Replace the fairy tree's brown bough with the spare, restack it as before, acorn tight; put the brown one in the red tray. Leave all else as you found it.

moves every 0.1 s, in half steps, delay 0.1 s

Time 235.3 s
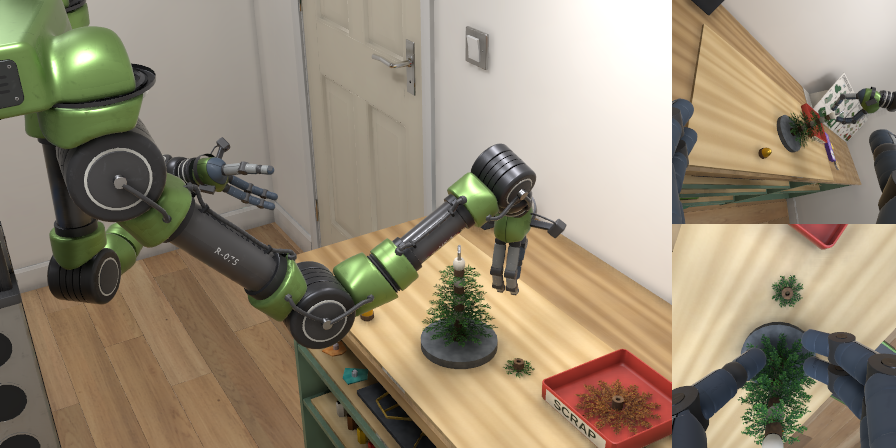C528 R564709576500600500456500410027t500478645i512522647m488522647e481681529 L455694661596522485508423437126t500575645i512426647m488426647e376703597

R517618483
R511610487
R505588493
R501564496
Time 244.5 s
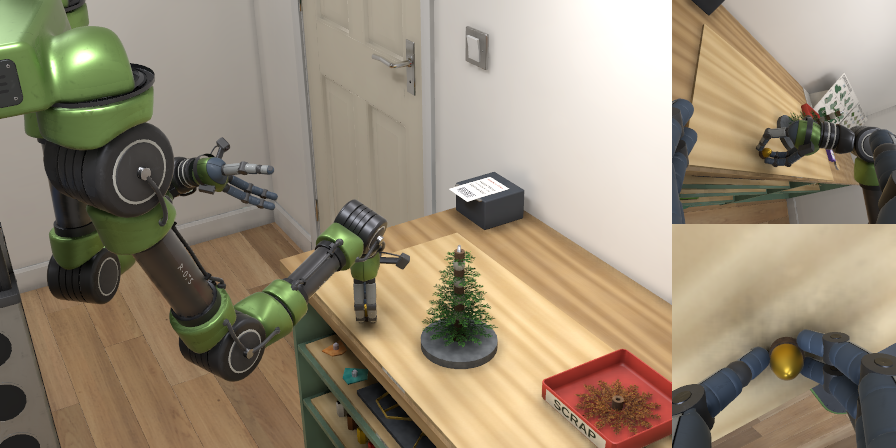C528 R502743618500600500493500400019t500481646i512518648m488518647e446697533 L455694661596522485508423437126t500575645i512426647m488426647e376703597

Rt500507497i500495498m500496498
Rt500511496i500493497m500495497
hold
Ri500492497m500493498
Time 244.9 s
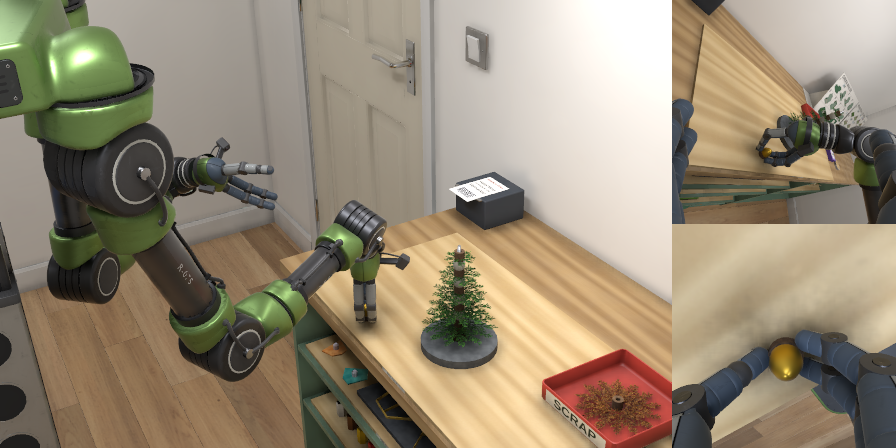C528 R502743618500600500493500400017t500482645i512517647m488517646e446697533 L455695661596522485508423437126t500575645i512426647m488426647e376703597

R499492497 L499492497
R499482497e501484503 L499482497e499486502
R498470499e501470503 L499470497e499472502
R500458500e501456503 L499458497e500456500
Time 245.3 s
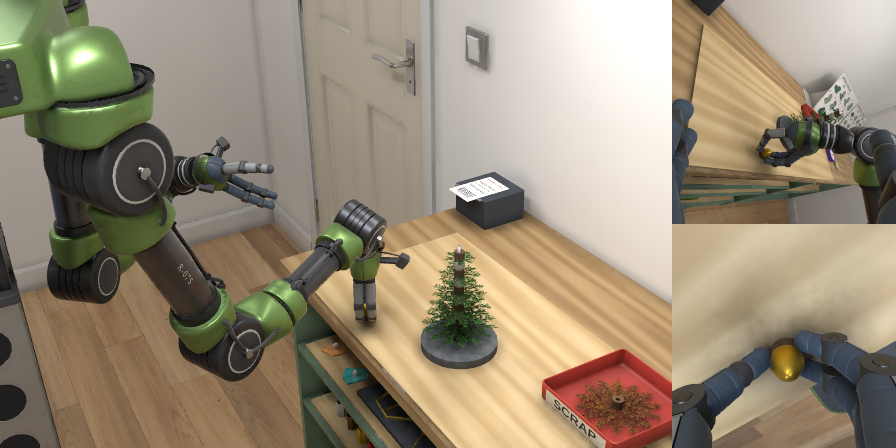C528 R502742618500600500493500400017t500482645i512516647m488517647e446695533 L455693661596522485508423437126t500575645i512426647m488426647e376701598

R498448499e501450503 L499448497e499452502
R499436497e503448503 L499438497e501450503
R499440497e501448503 L499440497e501450503
R501442498e501448503 L499442497e499450502
